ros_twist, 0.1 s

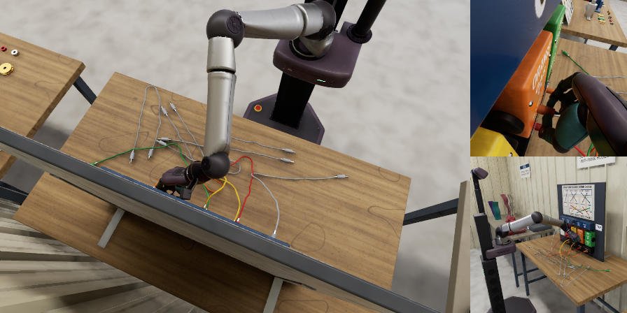R 735 -220 143, 47 -3 -88, -5 -100 0, 4, tips 17 33 107, 18 58 110, 7 45 62, -10 43 56, -22 42 51. Base. Camera 837 43 998, -34 -14 -93, -39 92 0

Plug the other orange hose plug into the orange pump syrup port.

twist: {linear: {x: 0.000, y: 0.000, z: 0.000}, angular: {x: 0.00, y: 0.00, z: 0.00}}
gripper: {position: 0.012}
thumb: {thumb_x: -0.001, thumb_y: -0.037, thumb_z: 0.003}
index: {index_x: -0.009, index_y: 0.069, index_z: -0.005}
middle: {middle_x: 0.000, middle_y: -0.010, middle_z: 0.021}
ring: {ring_x: 0.000, ring_y: 0.000, ring_z: 0.000}
little: {little_x: 0.000, little_y: 0.000, little_z: 0.000}
cmd_vel: {linear: {x: 0.000, y: 0.000}, angular: {z: 0.00}}
